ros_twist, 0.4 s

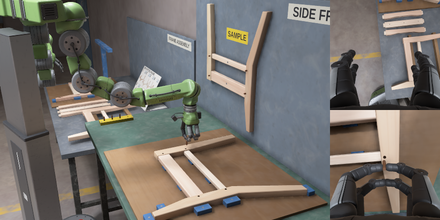R 468 -491 905, 0 0 -100, 39 92 0, 3, tips 18 -10 130, 18 8 130, -18 5 128, -18 -5 129. L 329 688 1063, 22 43 -88, 89 -46 0, 126, tips 18 74 147, 18 -74 147, -18 -74 147, -18 74 147. Base. Camera -618 -1588 1646, 61 71 -36, 75 -66 -3

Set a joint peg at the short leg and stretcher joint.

right_twist: {linear: {x: -0.007, y: 0.008, z: -0.029}, angular: {x: 0.00, y: 0.00, z: 0.00}}
right_gripper: {position: 0.000}
right_thumb: {thumb_x: 0.000, thumb_y: 0.000, thumb_z: 0.000}
right_index: {index_x: 0.000, index_y: 0.000, index_z: 0.000}
right_middle: {middle_x: 0.000, middle_y: 0.000, middle_z: 0.000}
right_ring: {ring_x: 0.000, ring_y: 0.000, ring_z: 0.000}
left_twist: {linear: {x: 0.000, y: 0.000, z: 0.000}, angular: {x: 0.00, y: 0.00, z: 0.00}}
left_gripper: {position: 0.126}
left_thumb: {thumb_x: 0.000, thumb_y: 0.000, thumb_z: 0.000}
left_index: {index_x: 0.000, index_y: 0.000, index_z: 0.000}
left_middle: {middle_x: 0.000, middle_y: 0.000, middle_z: 0.000}
left_ring: {ring_x: 0.000, ring_y: 0.000, ring_z: 0.000}
cmd_vel: {linear: {x: 0.000, y: 0.000}, angular: {z: 0.000}}
